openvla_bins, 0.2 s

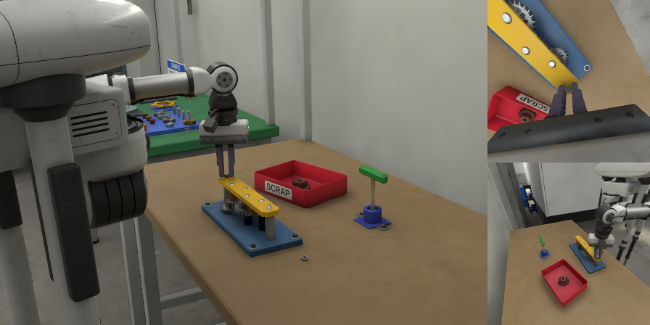R -41 21 1354, 4 95 30, -100 2 10, 12. Base. Camera 1340, -5 -95 -30

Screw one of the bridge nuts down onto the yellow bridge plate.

128 128 128 132 206 152 23 128 128 128
